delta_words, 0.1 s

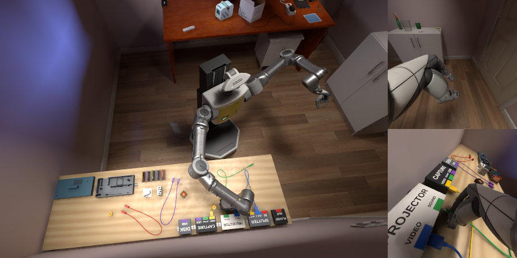R 167 1313 57, 1 98 -18, -100 1 -2, 0, tips 18 41 122, 19 62 123, 7 49 68, -11 47 60. L 880 1093 722, 16 82 -55, -96 0 -29, 16, tips 15 -28 134, 16 -74 136, 7 -47 80, -11 -43 71. Base. Camera 1335, -3 89 45, 100 3 0

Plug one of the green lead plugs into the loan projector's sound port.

R down 1 near 3 tipaway 0 open 1t500513494i502489494m500500501r500500500 L right 0 close 1t500500500i500501500m500500500r500500500
